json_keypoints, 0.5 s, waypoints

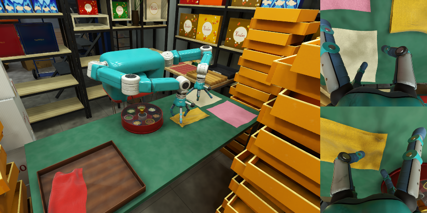R 461 74 51, 0 0 -100, -58 -82 0, 55, tips 0 -35 123, 93 0 111, 0 34 123, -92 0 112. L 374 333 60, 0 1 -100, 68 -73 -1, 49, tips 0 32 123, 96 0 108, 0 -31 123, -93 0 111. Base. Camera 1097 -560 648, -68 52 -52, 59 81 4
{"right": {"points": [460.5, 74.3, 170.6, 482.7, 105.3, 50.7, 439.3, 43.7, 50.5], "thumb": [0.0, -34.8, 123.3], "index": [92.9, 0.0, 111.5], "middle": [0.0, 33.9, 122.9], "ring": [-92.2, 0.0, 112.0]}, "left": {"points": [374.2, 332.6, 180.1, 397.3, 308.0, 59.9, 350.2, 358.5, 60.3], "thumb": [0.0, 31.9, 123.2], "index": [96.3, 0.0, 108.3], "middle": [0.0, -30.6, 123.0], "ring": [-92.9, 0.0, 111.5]}, "base": [0.0, 0.0, 0.000]}

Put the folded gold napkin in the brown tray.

{"right": {"points": [468.0, 70.4, 165.8, 473.0, 111.5, 46.9, 463.3, 36.4, 44.7], "thumb": [0.0, -34.2, 123.0], "index": [95.9, 0.0, 108.3], "middle": [0.0, 34.5, 123.0], "ring": [-96.2, 0.0, 108.1]}, "left": {"points": [326.6, 350.5, 169.8, 331.1, 316.2, 49.7, 320.0, 385.4, 49.9], "thumb": [0.0, 31.8, 123.4], "index": [95.3, 0.0, 108.4], "middle": [0.0, -31.3, 123.6], "ring": [-93.9, 0.0, 110.3]}, "base": [0.2, 0.0, 0.000]}
